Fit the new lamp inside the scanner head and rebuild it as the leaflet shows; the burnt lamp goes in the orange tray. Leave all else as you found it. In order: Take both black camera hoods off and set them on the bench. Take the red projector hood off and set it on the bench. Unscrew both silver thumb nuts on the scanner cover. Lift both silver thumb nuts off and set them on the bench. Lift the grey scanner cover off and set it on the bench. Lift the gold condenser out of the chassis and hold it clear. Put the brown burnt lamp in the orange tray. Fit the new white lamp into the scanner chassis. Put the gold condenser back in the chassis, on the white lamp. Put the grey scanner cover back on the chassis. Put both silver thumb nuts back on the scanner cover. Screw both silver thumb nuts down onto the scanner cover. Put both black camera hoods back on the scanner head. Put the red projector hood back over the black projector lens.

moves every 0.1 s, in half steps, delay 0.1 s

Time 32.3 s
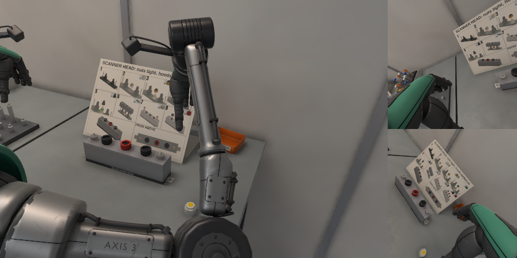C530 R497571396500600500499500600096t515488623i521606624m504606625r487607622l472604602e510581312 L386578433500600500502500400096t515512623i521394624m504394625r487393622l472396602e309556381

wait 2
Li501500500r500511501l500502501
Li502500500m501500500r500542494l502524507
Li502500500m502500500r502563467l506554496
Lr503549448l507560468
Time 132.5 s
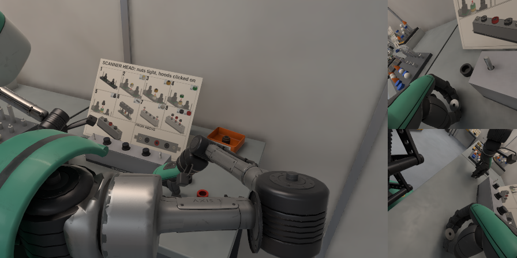C530 R489644401500600500407500537018t515530624i524564625m506562625r490540566l479539559e537570321 L403644443500600500554500416017t515470624i524437625m506438625r490460564l479461558e341557426

R500498500t502521493i498491497m499492496r500500497l501500497 Lr500500497l501500497
R500492500i498489497m499491497r500500497l501500497 L500492500m500510496r500500497
R499480503500498500500r500500497 L502480499500498500500r500500497l501499498
R497452510500484500500m500492497r500500497l500500498 L510454503500486500500i499511496r500500497l500500498
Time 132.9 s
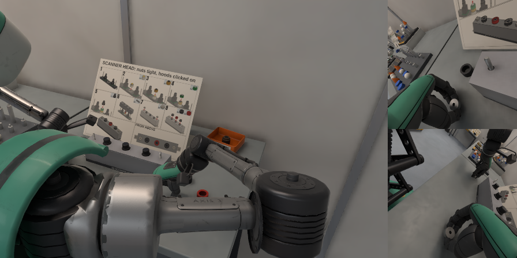C530 R489643401500600500407500537016t515532624i523565625m506561625r490540562l479539556e537570321 L403643443500600500555500416016t515469624i523437625m506438625r490460561l479461555e341557426

R495426519500468500500r500500497l500500498 L518432508500474500500
R494416535500444500500e491474568 L532416515501460502500m500511495r500499497l500500498e540468503
R492420544499426498500r500501497l500501498e480472601 L542412520499450503500e559468507
R489430554499412498500e466474619 L553416524498442501500e578462505
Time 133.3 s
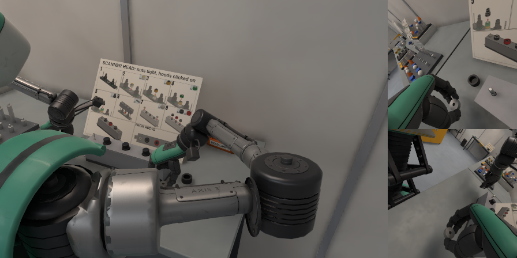C530 R488627407500600501400500503016t515532624i523565625m506561625r490540558l479540553e535565332 L409627446500600501574500433016t515469624i524438625m506438625r490459557l479460552e348551427

R487440555498408501500e452482627 L558426526498436501500r499499499l500499499e593448495
R487450555498406501500r500501499l500501499e439484626 L559440524500428500500e608440485
R487462553497406499500e427488620 L556456523500420500500e609454482
R487468555499406498500e416488612 L552468522500422500500r500498499l500499499e596482481
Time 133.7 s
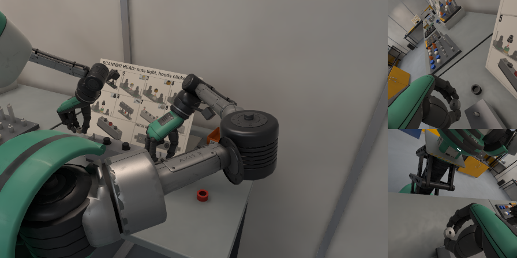C530 R486617417499600500414500448016t515532624i523565625m506561625r490541557l478541552e528562351 L419616450500600500595500470016t515469624i524438625m507438625r490459557l478459551e362543426

R486474555499406498500t501519494r499501499l500501499e409488601 L545478521500434500500e578504490
R486478555499412498500e405484586 L527490513500460500500
R485482549499424498500e407470570
R491486532499454498500e436470539
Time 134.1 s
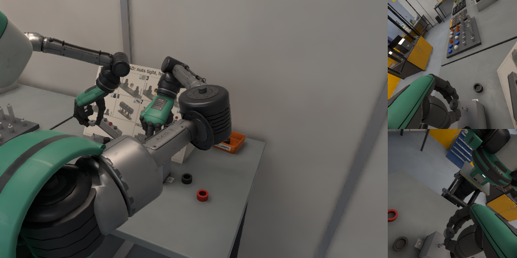C530 R484612428499600500461499408016t515532624i523565625m506561625r490542556l478542551e510560372 L427612454500600500600500509016t515469624i524438625m507438625r490457556l478459551e379542423

Re470480516
L501498497
hold
hold
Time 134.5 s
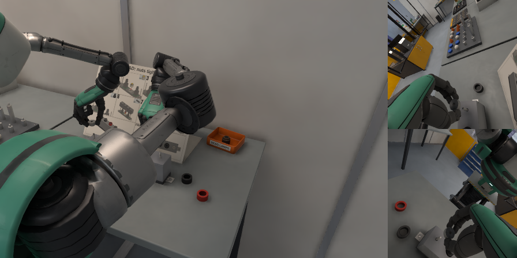C530 R483611431500600500474500403016t515532624i523565625m506561625r490542556l478542551e502556377 L426612454500600500600500509016t515469624i524438625m507438625r490457556l478459551e379542423

hold
hold
L498498501
L498498501
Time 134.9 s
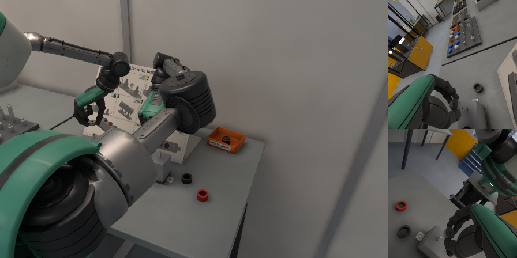C530 R483611431500600500474500404016t515532624i523565625m506561625r490542556l478542551e502556377 L426612454500600500600500508016t515469624i524438625m507438625r490457556l478459551e379542423

hold
hold
R500522500 L501522497
R499544503 L501542497
R499544503 L502542499
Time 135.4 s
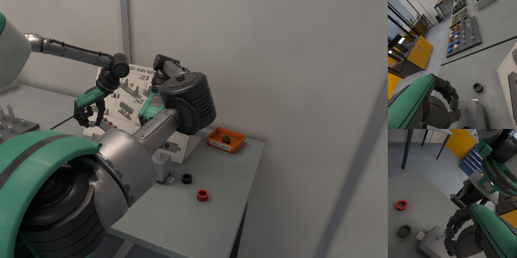C530 R483614431500600500474500404016t515532624i523565625m506561625r490542556l478542551e502556377 L426614453500600500600500508016t515469624i524438625m507438625r490457556l478459551e379543423

R499524503 L501524502
R500512500 L500514500
R499510498 L499512498
R499508498
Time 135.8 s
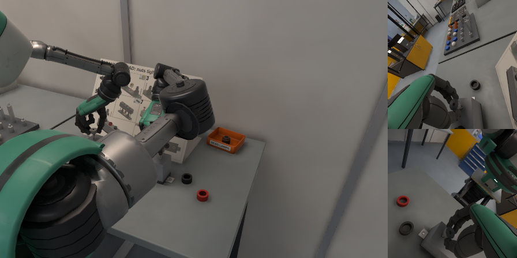C530 R483619431500600500474500404016t515532624i523565625m506561625r490542556l478542551e502560378 L426620454500600500600500508016t515469624i524438625m507438625r490457556l478459551e379546424

Rt502518494i499488496r500501500
hold
L500500500
R500500500 L500502500
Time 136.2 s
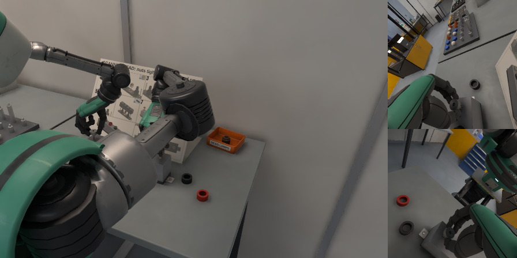C530 R483620431500600500474500404016t515532624i524564625m506561625r490543556l478542551e502560378 L426620454500600500600500508016t515469624i524438625m507438625r490457556l478459551e380547424

R500514500 L500516500
R500528500500506500500 L500526500500508500500
R503524501502548499500 L500522500500548500500
R504508500502594499500e551504466 L500508500500592500500e471466497
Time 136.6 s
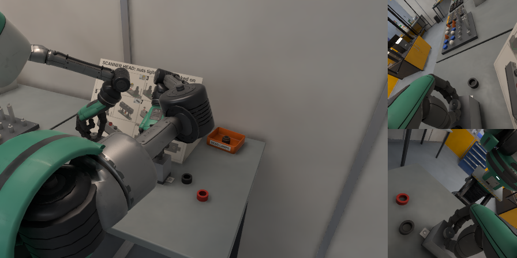C530 R483624431500600500470500405015t515532624i525564625m506561625r490543556l478542551e502562378 L426624454500600500600500504016t515469624i524438625m507438625r490457556l478459551e380548425

R506502500502620499500e573496445 L499500498501620497500t504479493e450452494
R506502500503626501500 L499502498502626499500
R506502500503628501500e589490410 L499502498500626500500e422464495
R507502497501628502500 L499502498500624500500e404484498
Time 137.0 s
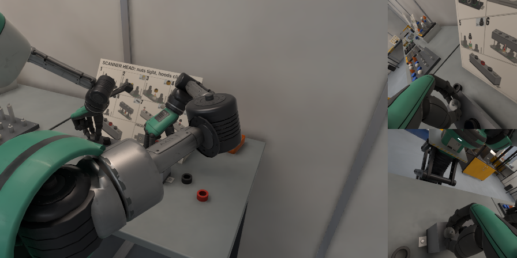C530 R484624431501600500405501467015t514532624i525564625m506561625r490543556l478542551e519562364 L426624453500600500562500422016t516469624i524438625m506438625r490457556l478459551e366539424

R507504497501628502500 L499502498499624498500e383508499
R507504495503624501500 L499502498499624498500e368538499
R507502495503614501500t505518494i497488496 L499500498499614498500t500479493i497511497e379550493
R506504493503602501500 L499500498501600497500e391550486
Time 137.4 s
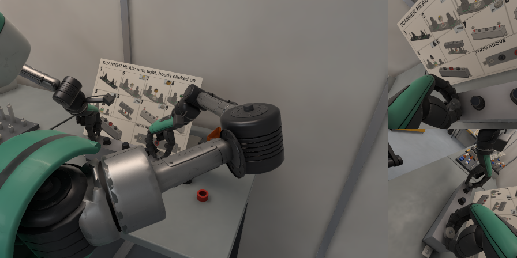C530 R484624431501600500413501550015t514532624i524564625m506561625r490543556l478542551e530556345 L426624453500600500482500402016t517468624i524437625m506438625r490457556l478459551e342544423

R506504493502592499500 L499502498501588497500
R504502494502578499500e488428477 L499500498501576497500
R504502494502566499500 L499500498499564498500
R504504494500560500500e475436502 L499502498498560501500
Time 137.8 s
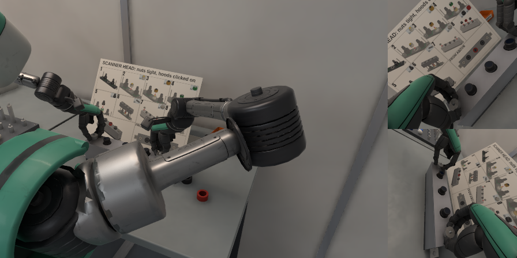C530 R484624431500600500453500588015t516533624i524565625m506561624r490543556l478542551e529543339 L426625453500600501433501426016t516468624i523436626m506438625r490457556l478459551e330549420

R503504492499560498500e486470503 L499502498498560501500
R501504493499566498500t501517494i498486496m500493497e501508504 L499500498497564499500
R500504496500572500500e513534506 L500500500499568498500e483542505
R499502496502576499500e511548517 L500500500499572498500e490568508
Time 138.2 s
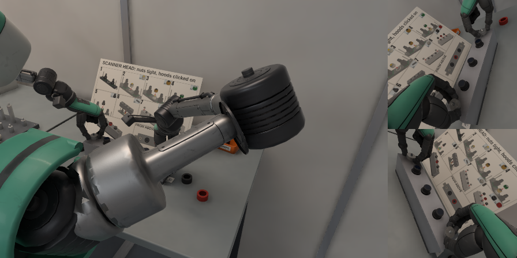C530 R484624430499600500496500600015t516533624i524565625m506561624r490543556l478542551e528542340 L426625454500600501407500463016t516468624i523437625m506438625r490457556l478459551e326552419

R499502496501580497500 L498500501498578501500
R499502496499586498500 L500500500500584500500
R499502498499590498500 L500500500500590500500t500480493i499512496
R497502499499604498500e447494584 L498500501500602500500
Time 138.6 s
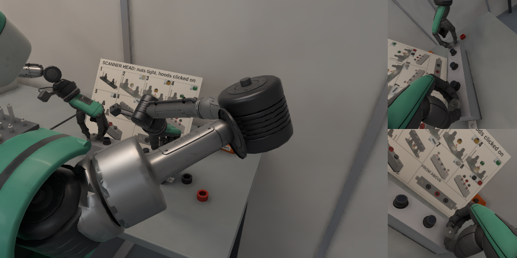C530 R484624430499600500545500589015t516532624i524565625m506561624r490543556l478542551e527545346 L426625454500600501401500512016t516468624i523437626m506438625r490457556l478459551e328561421

R496500500501618497500 L501500502500616500500
R496500500501626497500e427506592 L501500502500624500500e611522535
R496500501499626498500e422508585 L501500502500626500500
R496500501499626498500 L501500502502628499500
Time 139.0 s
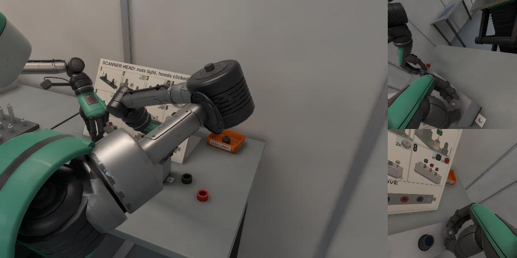C530 R483624430499600500598500518015t514531624i524563625m506560624r490543556l478542551e512546366 L426625454500600500449500586016t515468624i524437625m506437625r490457556l478459551e350567429

R495500504499626498500t503515495i498490497m500495498e434528561 L501500502502628499500t501484495i498509497m500509497e623496506
R497500503500626500500t501506498i499496499m500498499e437520551 L503500501503626501500t500494498i499504499m500504499
R497500503500622500500t501500500i500501500m500500499 L503500501503620503500t500501500i500499500m500499500
R497498503500582500500t501499500i500501500m500501500e468516523 L501500502503582503500i500499500m500499500
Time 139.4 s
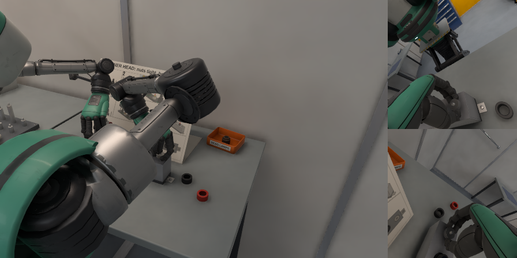C530 R483624430500600500577500436018t513531624i524565625m506562625r490543556l478542551e500551377 L426625454502600499534500594018t515470624i524436626m507437626r490457556l478459551e372566429

R498500501500536500500t501498500i500502500m500501500 L501500502501536504500t499501500i500498500m500498500
R498498501t501498500i500502500m500501500 Lt499501500i500498500m500497500
Rt500496500i500504500m500503500 Lt499505500i500496500m500495500r500501501l500500501
L498500501t500505500i500496500m500495500r500502504l500501503
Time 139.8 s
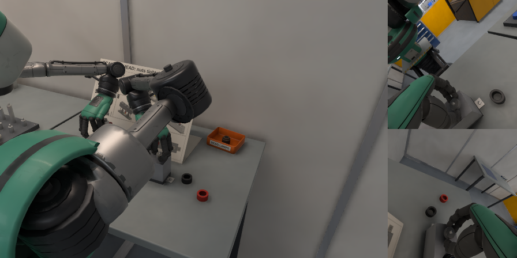C530 R483624431500600500566500425022t514529624i524567625m506564625r490543556l478542551e498551378 L426625454500600499548501588023t515471624i524434626m507434626r490457556l478459551e375566429

Ri500501500m500502499 Li500498500m500497500r500501503l501503504
R502500499500494500500t501499500i500499500m500502500r500499502l500499501 L500500500502494499500r500501506l501502505
R504498499500456500500t501499500m500502500r500498506l501498505 L499498498502456499500r500501505l501500503
R507494497500410500500m500502501r500499504l500499504 L497494497500410500500i499500500r500500504l500500502e438502508
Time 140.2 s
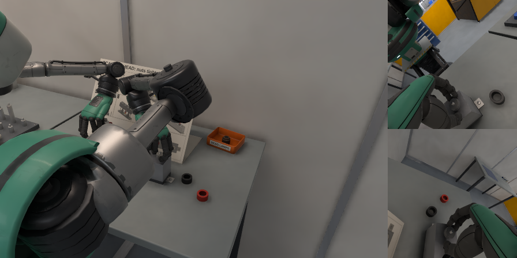C530 R483624431500600500569500427027t514526624i524569625m506567625r490542557l478541551e498551378 L427625454500600500545500589030t515476624i524431626m507430626r490459562l479461556e375566429

R505494496497382499500l501498504 L496494500498382501500r500500502l500500502
R503496497497376499500t500499501i499501500r500498504l501498503e545458452 L497494499500374500500r500500502e390500501
R501500497498376501500l501499503 L499498498500372500500l501500502
R502500499500376500500e562470430 L500498500499372498500e371492481
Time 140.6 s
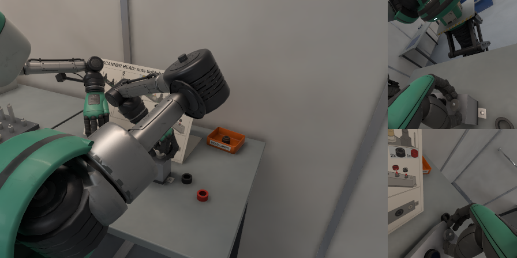C530 R484624430500600500599500511029t515524625i523569625m506569625r490540564l479538557e508542368 L426624454499600501456498590031t515476624i523431626m507430626r490459565l479461558e353567429

R502500499500374500500r500500502l500500501 L500498500499372498500
R501500497498376501500l500500501e580512410 L497498499499374498500e389478465
R501502497499386503500r500501501l500500501 L499500498499386496500m499499500
R504502500501400502500r500501501 L501498497499398496500e435460468
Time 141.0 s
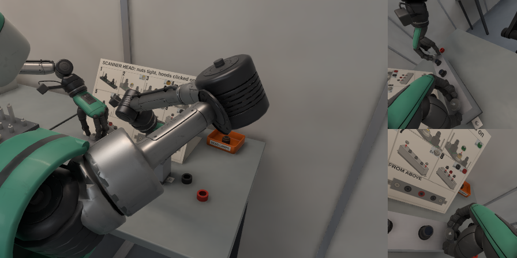C530 R484624430501600499564500577030t515524625i523570625m506569625r490539565l478539559e519542356 L426624454498600500406498534030t515476624i523431626m507431626r490459566l479461559e336565425

R505500502501408502500 L501498497501406497500
R503500501501416502500 L499498498502414499500
R503500501499422503500 L499500498500422500500
R503500501499426503500 L499500498498424501500e494498496
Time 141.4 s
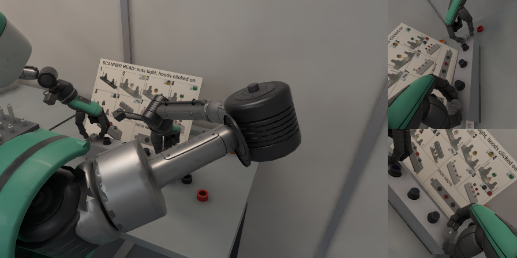C530 R484624430501600499498501600030t515524625i523570625m506569625r490540566l478539559e530547340 L426624454500600500406500465030t515476624i523431626m506430625r490459566l479461559e326555419

R503500503499426503500 L502500499500424500500
R501500504501426502500e517548489 L501500502500424500500e512512508
R500498504501428502500e516566496 L501496502500426500500
R501500502499424503500 L500500500501422502500
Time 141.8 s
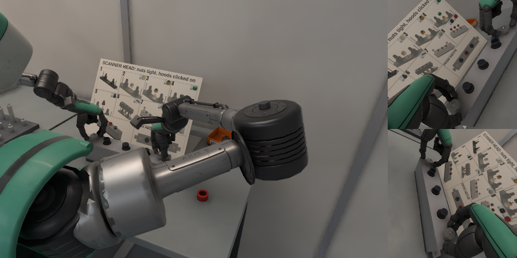C530 R484624431501600500454500589030t515524625i523570625m506569625r490540566l478539559e532551338 L426624454500600500432500427030t515476624i523431626m506430625r490459566l479461559e326556420

R501502502499416503500 L501500497501414502500
R498502501499408503500 L500504500499408503500
R499500503498396501500 L501502502499396503500
R499498503498384501500e460524587 L501502502499384503500e609498530
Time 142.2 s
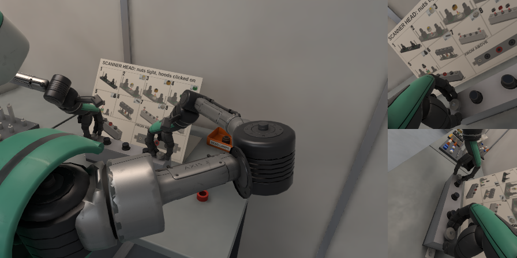C530 R484624431501600500408501539030t515524625i523570625m506569625r490540566l478539559e530564346 L426624454501600500495500400030t515476624i523431626m506430625r490459566l479461559e341556426

R496498501498376501500 L502500499499376503500
R496500500498372501500m501503501e430512604 L499500498500374504500e614510515
R494498500497372499500 L499498498497372503500e613488502
R495498498499374498500t500503500i500499500m500499500 L499500496497372503500t500498500i500502500m500502500e610460488
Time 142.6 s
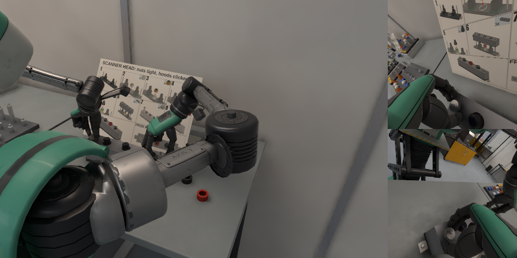C530 R484624431499600501407499464030t515524625i523570625m506569626r490540566l478539559e522567361 L426624454501600501565500424030t515476624i523431626m506430625r490459566l479461559e357557429

R497498497499374496500t500507500i500495500m500494500 L501498497499372503500t500495500i500506500m500505500e600460481
R501498497499376496500 L501496497499376503500e582472480
R500496500499414496500t500501500i500495500m500494500 L504496499498416501500t500495500i500506500m500505500
Rt500500499i500495500m500494499 Lt501500500i500506500m500505500
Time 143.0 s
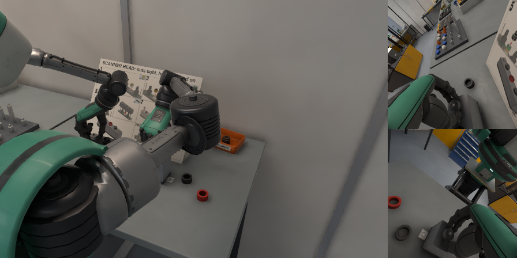C530 R483624431498600501470500405021t515528625i523565625m506563626r490540566l478539559e504566376 L426624454500600501600500505021t514471625i523436626m506435626r490459566l479461559e378550426

R500498500499496496500i500495500m500494500 Lt501499499i500502499m500501499
R502498499499504496500i500500499m500495500 L500498496498504501500t501490497i499505498m500504498r500500499l500500499
R502500499499506498500t501509498i500496498m500498498r500500499 L501500497498506501500t502481495i499508497m500507497r500500497l500500497
R503500501502510499500t502517496i499493498m500495497r500500497l501501498 L502500499498510501500t501483495
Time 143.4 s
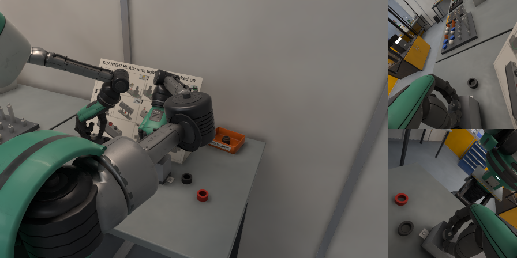C530 R483624430500600499472499404019t515527624i524563625m506559626r490540566l478539559e504566377 L426624454500600500600500506018t515471624i524438625m506437625r490459565l479461558e378550426

R503500501502546499500t502519495i499492498m499494496 L499500498500544500500t501485496m500505498r500500497l501499497e488476496
R502500499502588499500t502516496i498491498m499493497r500500497l501501497e547506468 L497500499501588497500r500500497
R504500499500616500500t503517495i498490497m499491496r500500497 L497500499500616500500t501484495i498509497m500506497l501499498e444466499
R504500499500624500500t504520494i498489497m500491496r500500497l500500498e580502427 L497500499500624500500t501482494i498510497m500507497r500500497l500500498
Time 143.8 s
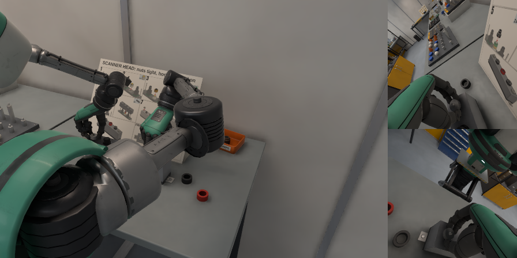C530 R483624431500600500428501431016t513530624i524563625m506560625r490540562l479540556e512567371 L426624454500600500589500455017t515470624i524438625m506438625r490459561l479460555e373544425

R502502499500626500500t505521493r500500497l500500498 L497500499500624500500t501480493l500500498
R504500499502626499500l500500498e578488400 L497498499502624499500r500499497l500500498
R503502497503626501500i498489496r500501497l500501498 L497500499502624499500l500499498
R505502496503626501500e558476397 L497500499499624498500i498510496e378518491
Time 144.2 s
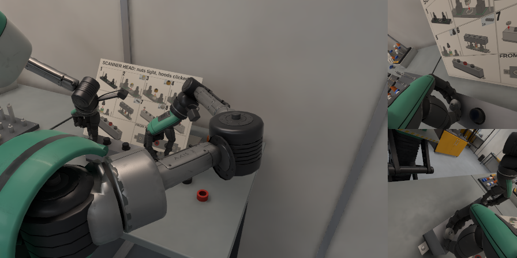C530 R484624431501600500401501511016t514530624i524563626m506560625r490540559l479540553e527565353 L426624454500600500523500403016t516469624i524438626m506438624r490459557l479460552e354540424

R503502497503614501500i498488496r500501498l500501498 L498500501499612498500i498511496r499499499l500499499
R502502495503600501500e525460434 L498498501501598497500e399538485
R502502495503592501500r500501498 L498498501501590497500
R502502495503586501500 L498498501499584498500
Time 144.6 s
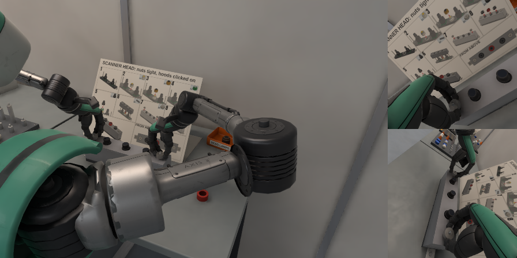C530 R484624431500600500428500569015t515531624i524563626m506559625r490541557l478541552e532560341 L426624453499600500459500409016t515469624i524438625m506437625r490458557l478459551e338545422

R500502496502578499500 L498498501499578498500
R499502496500576500500e498484494 L498498501499574498500e471508488
R499502496500574500500e501508502 L501498502499574498500
R499500496502574499500 L501496504499572498500e482542503
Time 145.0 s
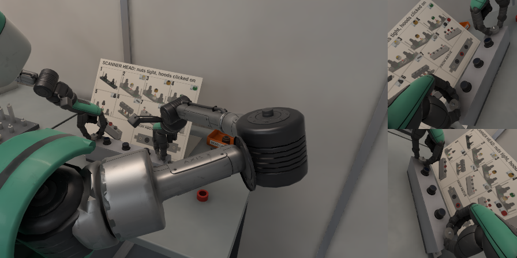C530 R485624431500600500476500597015t515531624i524563626m506559625r490542556l478541551e533554337 L426625453499600500417499444016t515468624i524438625m506437625r490458557l478459551e329548419

R499500496502574499500 L501496504500572496500e483572507
R497500499499578498500 L499498503499576496500
R497500499499584498500 L499496503499582498500
R497500499501590497500 L501498502500588500500
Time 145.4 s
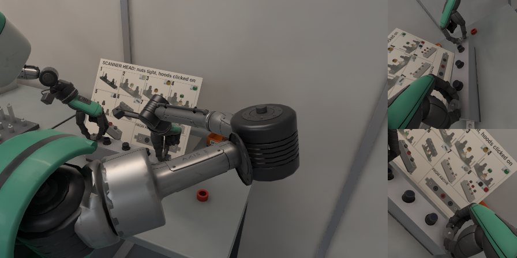C530 R485624430500600500535500594015t515531624i524563626m506559625r490542556l478541551e530554344 L426625453499600500400499501016t515469624i524438625m506437625r490458557l478459551e328560421

R497500499502600499500e453490581 L501498504500600500500
R496500501500612500500 L501496504499612498500e585524535
R496498501499622498500 L501496502499622498500
R496498501499624498500 L503496501500624500500
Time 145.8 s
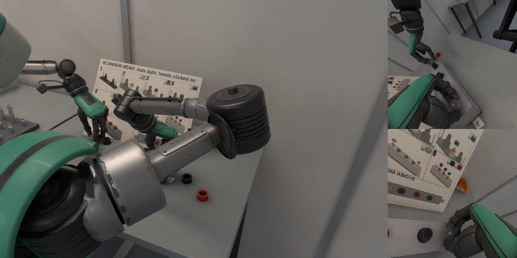C530 R484624430499600500590501543015t514530624i524563625m506559625r490542556l478541551e520553361 L426625454500600501428500570016t515469624i524438625m506437625r490458557l478459551e343566427

R496500501499624498500e424500578 L503498501500624500500e627508522
R496498501499626498500t504519493r499501500e415470567 L503498501501626502500t501482494r500499499
R499498503500626496500t502509498i499495499m500496499r500501500e411462557 L502498499501626502500t500491498i499505499m500504499
R499498503501626497500t500499500i499500500m500501500r500499500e432492545 L502498499501624502500t499500500i500499500m500499500r500501500
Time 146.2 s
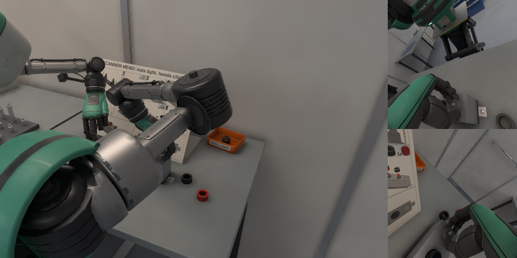C530 R483624430499600500595501469016t514530624i524563625m506559625r490542556l478541551e508552372 L426625454501600501497500600017t515469624i524438625m506437625r490457556l478459551e360567430

R499496503502596499500i500501500r500499500 L502496499501594504500t500501500r500501500
R501498502500548500500t501499500i500501500m500501499 L502498499500548504500t500501500i500498500m500498500
R500498500t501498500i500502500m500501499 Lt500502500i500499500m500498500
Rt501497500i500503500m500502500 Lt500503500i500498500m500497500
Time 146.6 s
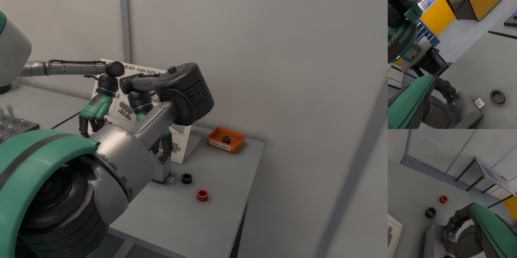C530 R483624430500600500566500425021t514527624i523565626m506562625r490542556l478541551e499552378 L426624454500600499549500587022t515472624i525435626m506435625r490458556l478459551e375566429

Rt501495500i500505500m500507500r500499502l500499503 Lt500504500i500497500m500497500
Rt501498500r500499506 Lt500502500i500496500r500501502l500501501
Ri500502500r500500505l501497504 Lt500501500r500501504l500502505
R502500499500470500500r500500503l501499505 L500498500502470499500t500501500m500499500l500501504
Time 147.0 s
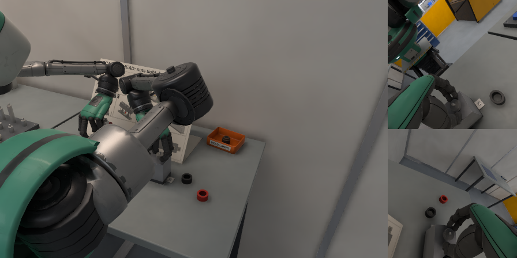C530 R483624430500600500566500425030t515524624i523569626m506569625r490541561l478540555e499552378 L426624454500600500548501588028t515475624i525431626m506432625r490459558l478460553e375566429

R502500499500422500500r500500502e516468481 L498498501502422499500i499500499r500501506e450504509
R501500497498388501500r500500502l500501503 L496498501500386500500l501500502
R499498498498376501500r500500502l500500502 L496498500498374501500r500500504e396504505
R502496499498376501500r500500502 L497498499497372499500r500500502l500500502
